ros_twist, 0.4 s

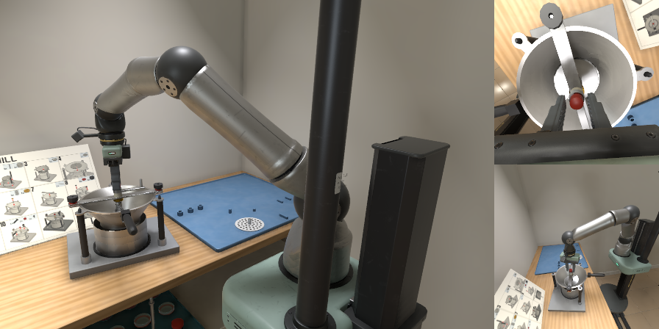R 582 239 221, 0 0 -100, 92 -38 0, 32. Base. Camera -352 550 567, 72 -63 -29, -65 -76 2

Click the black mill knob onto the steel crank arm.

twist: {linear: {x: -0.003, y: -0.027, z: 0.072}, angular: {x: 0.00, y: 0.00, z: -0.01}}
gripper: {position: 0.032}
cmd_vel: {linear: {x: 0.000, y: 0.000}, angular: {z: 0.000}}
